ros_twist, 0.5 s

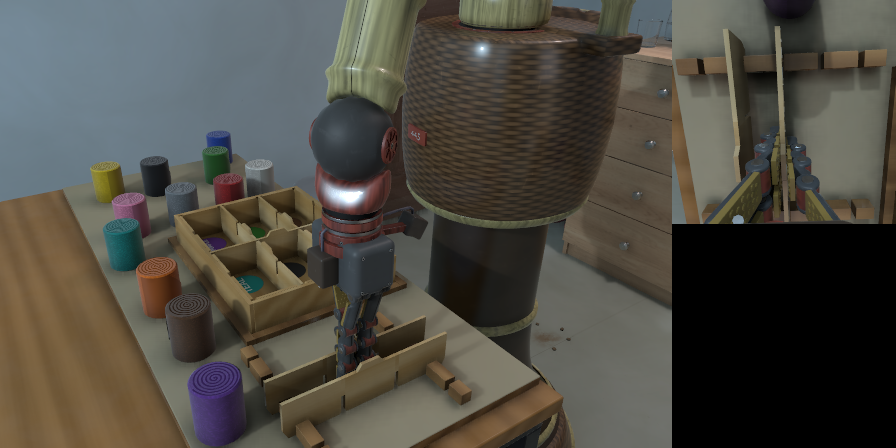R 525 396 800, 0 0 -100, 14 -99 0, 3. Base. Camera 757 877 1257, -36 -81 -45, -91 41 0

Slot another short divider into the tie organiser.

twist: {linear: {x: -0.002, y: -0.024, z: 0.078}, angular: {x: 0.00, y: 0.00, z: 0.00}}
gripper: {position: 0.000}
cmd_vel: {linear: {x: 0.000, y: 0.000}, angular: {z: 0.000}}
